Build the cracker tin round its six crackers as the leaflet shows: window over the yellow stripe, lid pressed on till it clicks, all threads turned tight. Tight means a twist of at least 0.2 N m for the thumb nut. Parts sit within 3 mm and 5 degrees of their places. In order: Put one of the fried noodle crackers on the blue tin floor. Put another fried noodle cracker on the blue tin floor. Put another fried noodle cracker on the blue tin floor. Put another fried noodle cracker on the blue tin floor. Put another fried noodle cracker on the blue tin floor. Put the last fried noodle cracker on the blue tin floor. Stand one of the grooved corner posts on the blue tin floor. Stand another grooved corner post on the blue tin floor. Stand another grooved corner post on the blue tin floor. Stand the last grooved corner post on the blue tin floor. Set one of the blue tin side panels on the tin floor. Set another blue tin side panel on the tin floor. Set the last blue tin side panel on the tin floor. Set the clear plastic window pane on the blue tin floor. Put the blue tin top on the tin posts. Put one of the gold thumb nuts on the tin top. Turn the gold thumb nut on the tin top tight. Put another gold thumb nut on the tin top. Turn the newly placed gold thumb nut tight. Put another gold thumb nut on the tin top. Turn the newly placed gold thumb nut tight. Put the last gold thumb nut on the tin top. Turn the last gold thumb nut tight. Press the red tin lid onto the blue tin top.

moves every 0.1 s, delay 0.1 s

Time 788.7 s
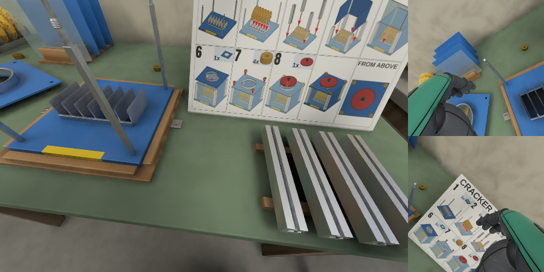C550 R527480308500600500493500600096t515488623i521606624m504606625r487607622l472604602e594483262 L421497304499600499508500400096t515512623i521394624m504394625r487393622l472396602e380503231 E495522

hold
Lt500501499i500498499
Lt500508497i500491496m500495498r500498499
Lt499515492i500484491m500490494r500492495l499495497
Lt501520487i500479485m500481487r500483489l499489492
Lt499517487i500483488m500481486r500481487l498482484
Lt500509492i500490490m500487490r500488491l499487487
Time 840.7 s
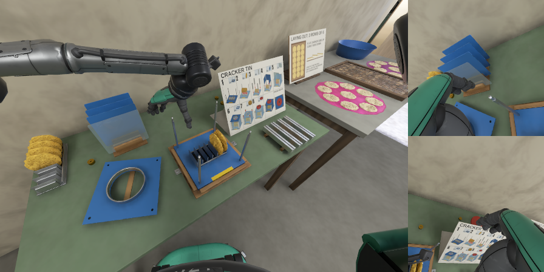C548 R519497351500600500489500599096t515488623i521606624m504606625r487607622l472604602e577508302 L470579342496600499585503447096t515518620i521392623m504388622r488387619l472392599e417513288 E493542

L429515490500481500500e456507478
L429514491500481500500e460508477
L429514491500481500500e463507475
L430514490500481500500
L430514490500480501500
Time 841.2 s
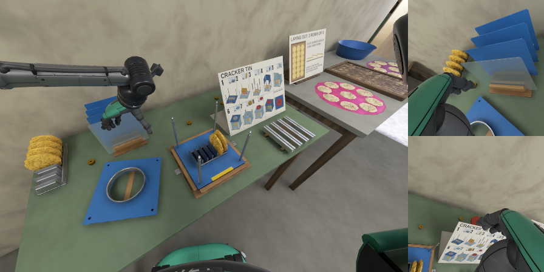C548 R519497351500600500489500599096t515488623i521606624m504606625r487607622l472604602e577508302 L431587337498600499598502481096t515518620i521392623m504388622r488387619l472391599e397517276 E493542

L431514490500481501500
L431513491501481500500e475508473
L431514491501481500500e479508475
L430513490501481500500e483507478
L431513490501481500500e485510479
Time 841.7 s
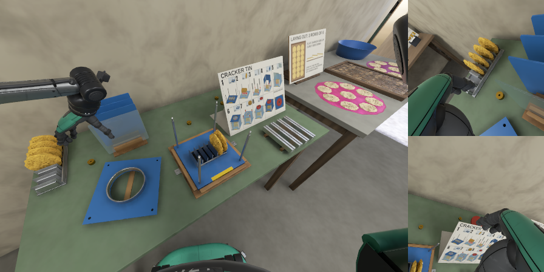C548 R519497351500600500489500599096t515488623i521606624m504606625r487607622l472604602e577508302 L400593333499600499599502511096t515518620i521392623m504388622r488387619l472391599e385521264 E493542

L431513490501481500500e488512483
L431514490500481501500e492512488
L432513491501481501500e495511493
L434512491501482501500e498509498
L443511492501485500500e501506503
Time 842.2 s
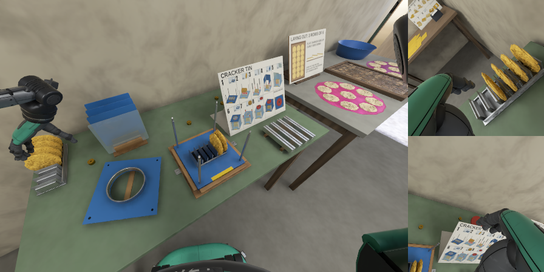C548 R519497351500600500489500599096t515488623i521606624m504606625r487607622l472604602e577508302 L365600329499600500590501543096t515518620i521392623m504388622r488387619l472391599e381527258 E493542

L457507494501489500500e502504505
L475504497501493501500e502504504
L490502499
L498499500500499501500
L501499500
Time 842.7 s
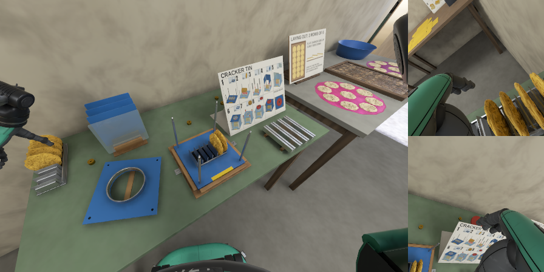C548 R519497351500600500489500599096t515488623i521606624m504606625r487607622l472604602e577508302 L349602326499600500583501555096t515518620i521392623m504388622r488387619l472391599e382529259 E493542

hold
hold
hold
L503486501500501500500
L510473502500503500500l500499499
L527467504500507500500
